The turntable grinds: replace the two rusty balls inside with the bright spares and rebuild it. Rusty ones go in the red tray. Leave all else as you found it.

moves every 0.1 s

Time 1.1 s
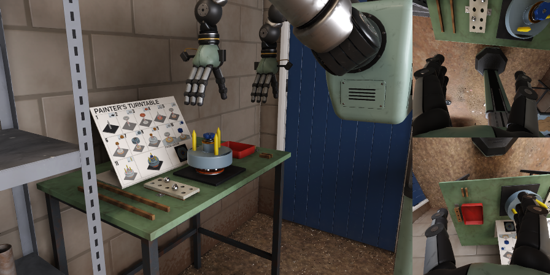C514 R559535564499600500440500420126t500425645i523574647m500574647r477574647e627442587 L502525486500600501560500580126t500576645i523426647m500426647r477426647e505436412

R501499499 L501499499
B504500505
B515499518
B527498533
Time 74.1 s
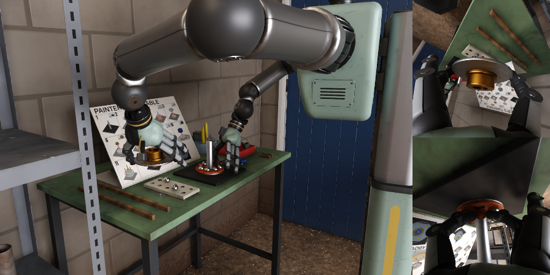C514 R509596546454583469552497415016t500482629i523586642m500515631r477588640e592504617 L463562457508581558400506505098t500559645i523418644m500443647r477418644e507487359

Ri500497501
R502498500r500501499
Ri500498501
Ri500496502
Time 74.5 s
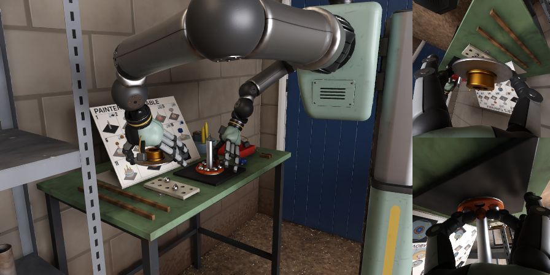C514 R509595546454583469552497415016t500482629i523582643m500515631r477584643e592504617 L463562457508581558400506505098t500559645i523418644m500443647r477418644e507487359

R502498500500500499500
R503490503500500498500
R504480509501501496500
R510480526502501489500
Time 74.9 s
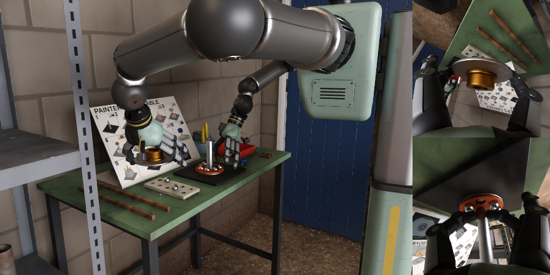C514 R510591548457585470551495414016t500482629i523579645m500515631r477584643e593501618 L463562457508581558400506505098t500559645i523418644m500443647r477418644e507487359

R516487544503501481500i500499500m500490495e499475502
R521493557504502476500t500507496m500489494e494474500
R523495563505502473500t500508496m500487493
R523495563505502472500t500509495m500485492
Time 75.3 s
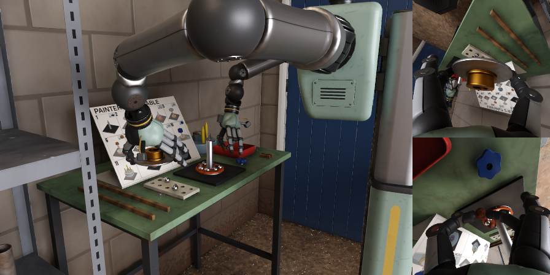C514 R519587570486596475546484413015t500482629i523578645m500515631r477584643e592491618 L464562457508581558400506505098t500559645i523418644m500443647r477418644e507487359

R523495562506502472500t500511494m500484490
R522495557506502474500t500512493m500482489e464480487
R520496550506502477500e460477483
R515495539505502482500e464482483
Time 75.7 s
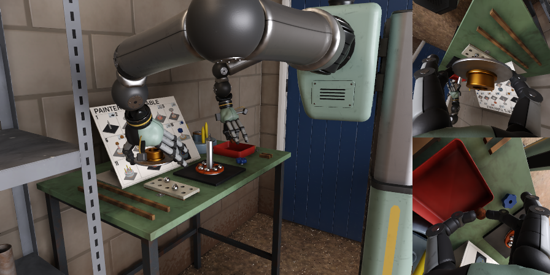C514 R529586595522596482535475410015t500482629i523578645m500515631r477584643e579483614 L463562457508581558400506505098t500559645i523418644m500443647r477418644e507488359

R511497527504501488500e472492486
R507499515503500494500t500511494i500499500m500484490e483497491
R504500505501500498500t500507496i500499501m500489494r500504498
R502499501t500505497m500491496
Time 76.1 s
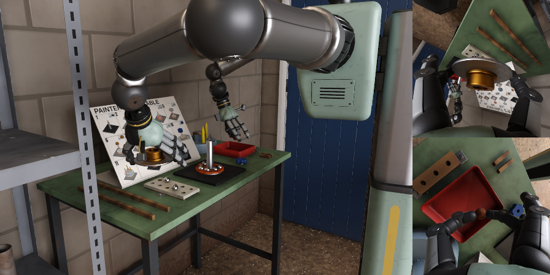C514 R532585602533593485531474409015t500482629i523577645m500515631r477585643e572481610 L463562457508581558400506505098t500559645i523418644m500443647r477418644e507487359

hold
hold
R506502505496501498500
R511507510492501497500
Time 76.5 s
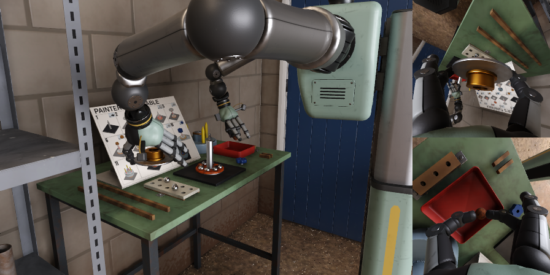C514 R533585603534592482531471409015t500482629i523577646m500515631r477588641e572481610 L464562457508581558400506505098t500559645i523418644m500443647r477418644e507487359

R510517509492501497500
R507525506495501498500
R504526503
R502521500499500500500
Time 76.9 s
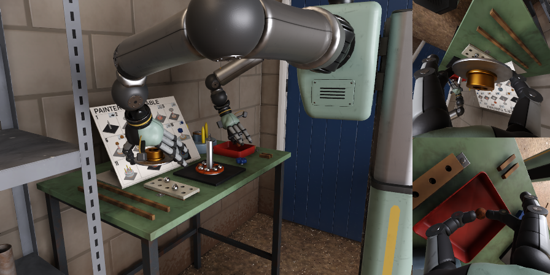C514 R535595606537589474528463412015t500482629i523577646m500515631r477588641e569488609 L463562457508581558400506505098t500559645i523418644m500443647r477418644e507487359

R502516499
R502511500
R501506500
hold
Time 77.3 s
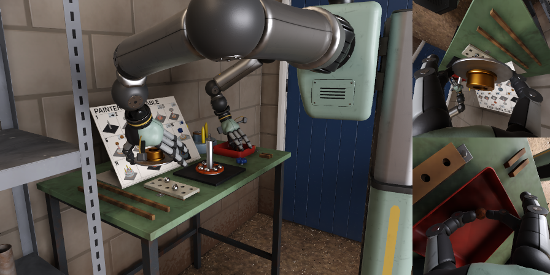C514 R535600605537589474529462412015t500482629i523577646m500515631r477588641e568492609 L464562457508581558400506505098t500559645i523418644m500443647r477418644e507487359

hold
hold
Rt500503499m500495498
Rt500499500m500499500
Rm500501500
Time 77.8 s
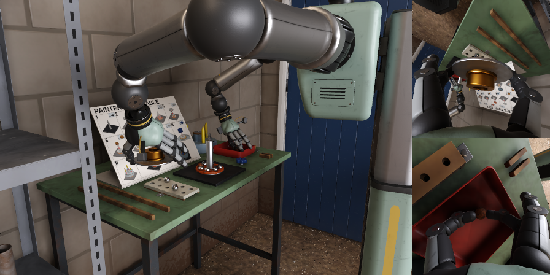C514 R535600605537589474529462412016t500482629i523577646m500515631r477588641e568492609 L464562457508581558400506505098t500559645i523418644m500443647r477418644e507487359

hold
Rt500499500m500502500
Rt500498500m500502500
Rt500495500i500510495m500506500r500505496
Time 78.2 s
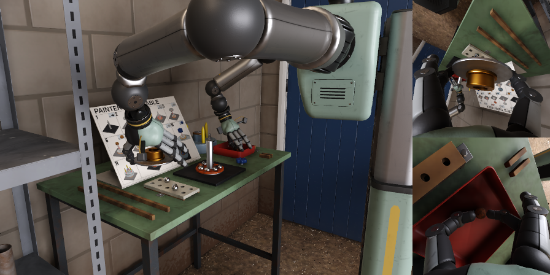C514 R535600605537589474529462412018t500481629i523577646m500517631r477588641e568492609 L464562457508581558400506505098t500559645i523418644m500443647r477418644e507487359

Rt500496500i500514492r500508494
Ri500514492r500511491
Ri500513491r500510492
Ri500512491m500500499
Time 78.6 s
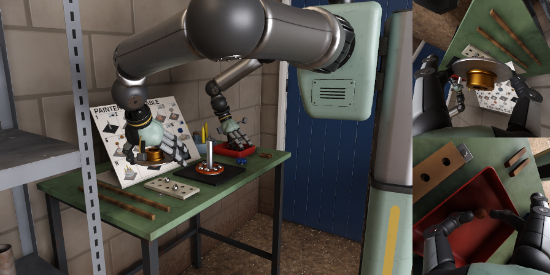C514 R535600605537589474529462412027t500477629i523592637m500522631r477598633e568492609 L464562457508581558400506505098t500559645i523418644m500443647r477418644e507487359

Ri500509493r500504497
Ri500506495r500502498
hold
R501493500
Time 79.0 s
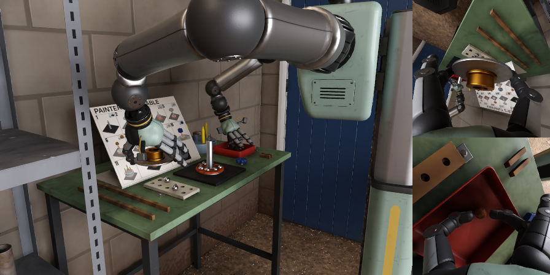C514 R535600605537589474529463412026t500477629i523602630m500521630r477600631e568492609 L464562457508581558400506505098t500559645i523418644m500443647r477418644e507487359

R501481500i500501499r500504497
R501469499r500504496
R502460498e506472502
R500463487501501501500r500501499e504470499
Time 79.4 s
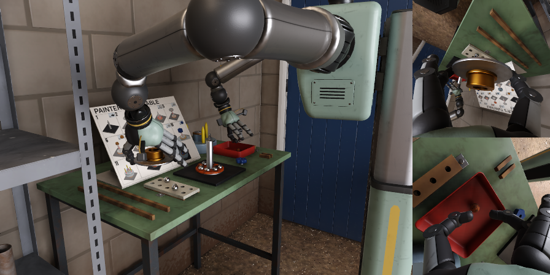C514 R535588605536589474529463412027t500477629i523602629m500521630r477602629e571484610 L464562457508581558400506505098t500559645i523418644m500443647r477418644e507487359

R496476466502503502500
R493490447504505503500
R490498436504507503500
R489502430504508504500e491504496
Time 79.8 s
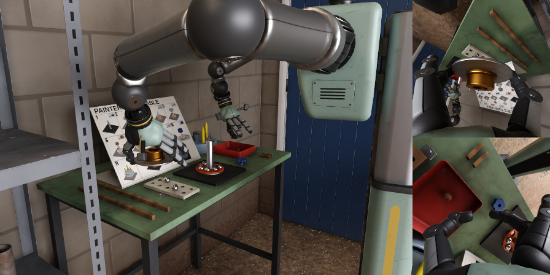C514 R532582588532592476525468409027t500477629i523602629m500521630r477603629e574480611 L464562457508581558400506505098t500559645i523418644m500443647r477418644e507487359

R488503428504508505500
R488502428504507505500
R489502428504507505500
R488502429503508505500
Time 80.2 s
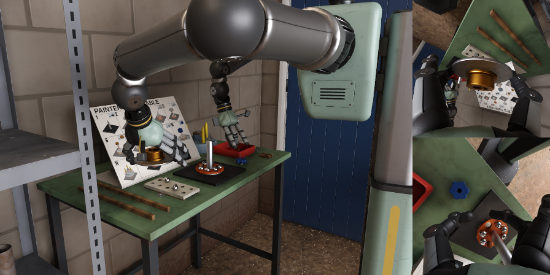C514 R526584553522595480516477404027t500477629i523602629m500521630r477603629e564483606 L463562457508581558400506505098t500559645i523418644m500443647r477418644e507487359

R487503430503508505500e462509471
R482503432503508505500e458506464
R476502433503508505500e457507459
R467502438502509506500e460507452
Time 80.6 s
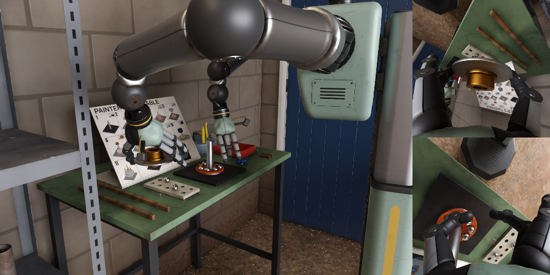C514 R517585523514598483505482402027t500477629i523602629m500521630r477603629e546486591 L463562457508581558400506505098t500559645i523418644m500443647r477418644e507487359

R459502446502508506500
R450502454502507505500
R442502463502507505500
R441501470502507505500
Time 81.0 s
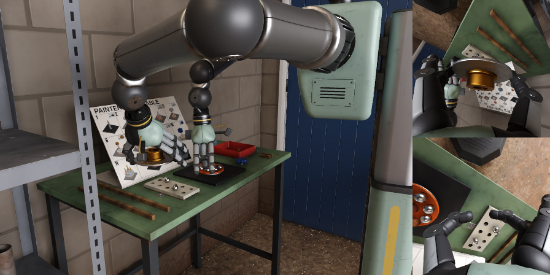C514 R495587502505599486495486401027t500477629i523602629m500521630r477603629e532489568 L463562457508581558400506505098t500559645i523418644m500443647r477418644e507487359

R447500476502506505500
R457500483501504504500
R470500489501503503500
R483499495
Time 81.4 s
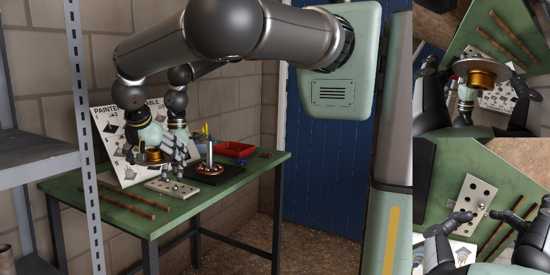C514 R475587493500599488488488401027t500477629i523602629m500521630r477603629e526490550 L463562457508581558400506505098t500559645i523418644m500443647r477418644e507487359

R494499499500501502500
hold
hold
hold
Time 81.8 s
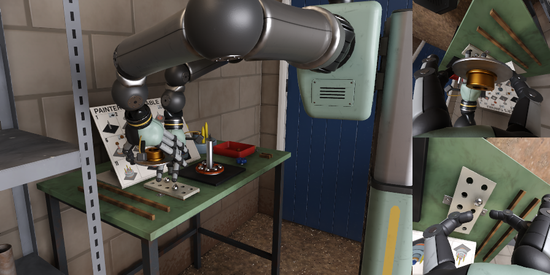C514 R473587493498599488488488402027t500477629i523602629m500521630r477603629e526490549 L464562457508581558400506505098t500559645i523418644m500443647r477418644e507487359

hold
R501508500
R501518501
R502521501
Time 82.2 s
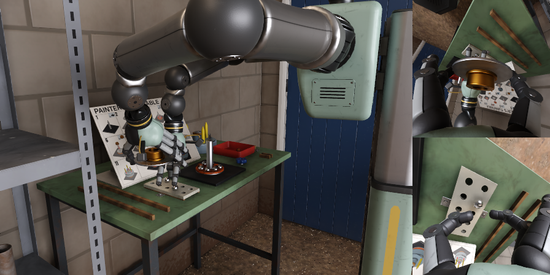C514 R473591493498599488488488401027t500477629i523602629m500521630r477603629e526493548 L464562457508581558400506505098t500559645i523418644m500443647r477418644e507487359

R501519501
R502516500
R502512501
R502506501
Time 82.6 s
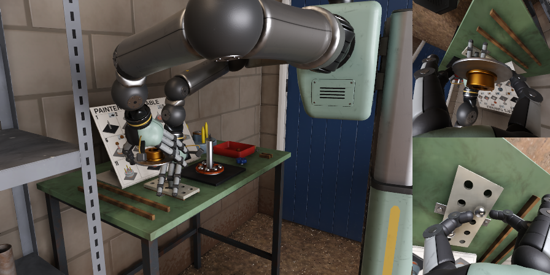C514 R473599493498599488488488402027t500477629i523602629m500521630r477603629e526498547 L463562457508581558400506505098t500559645i523418644m500443647r477418644e507487359

hold
hold
hold
hold
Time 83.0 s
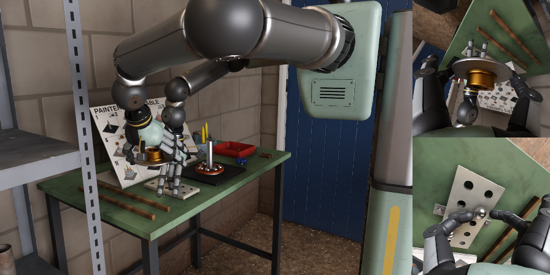C514 R473599493498599488488488402027t500477629i523602629m500521630r477603629e526498547 L463562457508581558400506505098t500559645i523418644m500443647r477418644e507487359

hold
R502499501
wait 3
Rt500503500m500497500
Rt500505500m500495500
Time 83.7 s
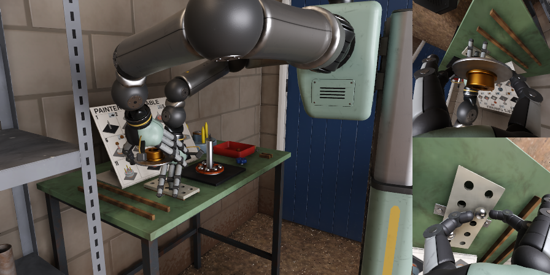C514 R473599493498599488488488402024t500478629i523602629m500520630r477603629e526498547 L463562457508581558400506505098t500559645i523418644m500443647r477418644e507487359

hold
Rt500504500m500495500
Rt500501500m500495500
Rt500498500m500495500
